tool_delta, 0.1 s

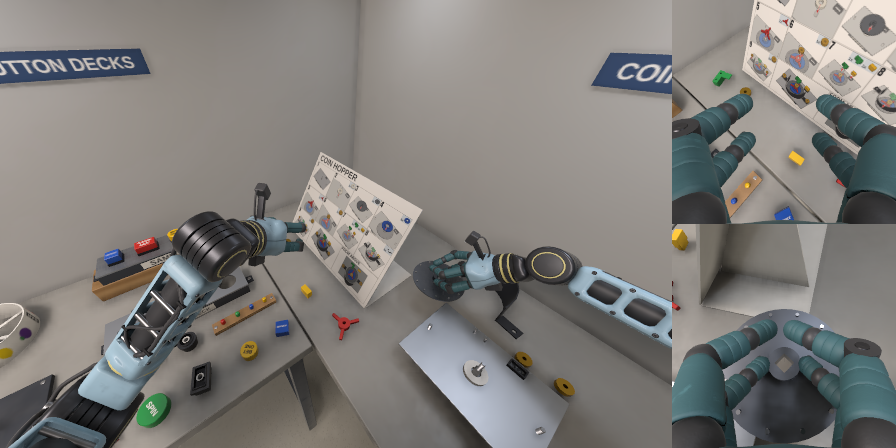R 260 466 386, -59 65 49, 64 0 77, 4, tips 19 -13 128, 19 7 127, -19 20 131, -19 -20 131. L -113 335 389, 19 57 80, 97 0 -24, 49, tips 19 33 131, 19 -32 131, -19 -33 131, -19 34 131. Base. Camera 575, 0 63 78, 100 0 0

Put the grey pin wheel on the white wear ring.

R487468471512500490499t500500500i500499500m500486495r500514495 L500500500500500500501t500500500i500500500m500500500r500500500 B500500500
